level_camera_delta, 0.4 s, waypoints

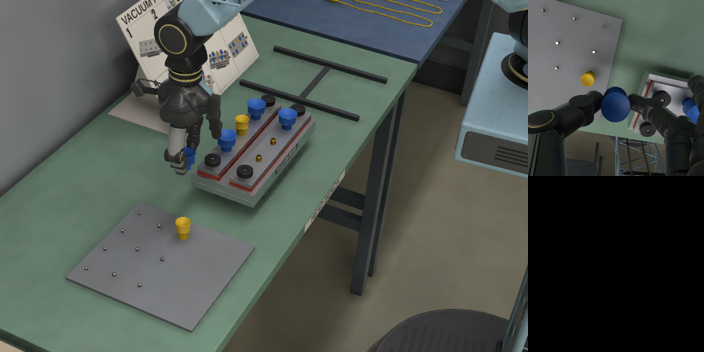R -99 990 1308, 0 100 2, 27 -2 96, 27, tips 0 -27 175, 30 96 175, 0 23 177, -30 96 175. Base. Camera 1144, 3 62 78, 100 -5 0

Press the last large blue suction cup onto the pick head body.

R592497562501564499485t500507498i500499501m500490497r500498500 B500500500
